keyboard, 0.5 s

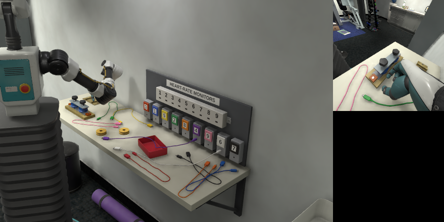R -437 863 2111, -14 91 -39, -89 6 45, 13, tips 15 27 124, 16 67 125, 7 43 74, -10 40 67, -21 39 60. Base. Camera 1829, 0 41 91, 100 -1 0

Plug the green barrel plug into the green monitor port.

> a4 f28 s6 k4 e3 j5
